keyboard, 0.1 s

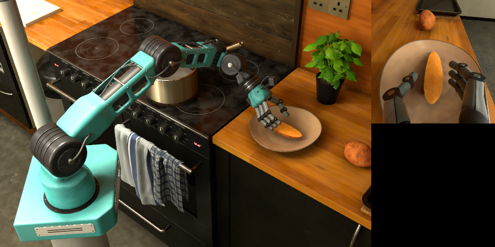R 240 993 1183, 61 57 -55, -61 -11 -79, 58, tips 0 -37 122, 19 36 123, 0 36 123, -19 36 123. Camera 1049, -4 64 76, 100 6 0

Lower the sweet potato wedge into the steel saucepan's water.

> f5 z2
